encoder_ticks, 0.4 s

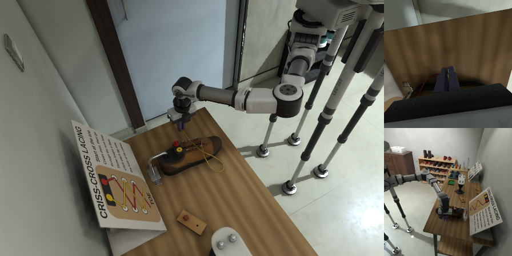R joints -49 92 96 97 93 79 31, 794 1 863, 12 -1 -99, -98 -17 -11, 6. Torso joints 634. Camera 981 686 1734, -20 -59 -78, -92 39 -6
1492,3094,3141,3155,3111,2943,2402,6,634

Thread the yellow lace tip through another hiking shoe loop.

1496,3020,3144,3100,3073,2914,2427,24,631
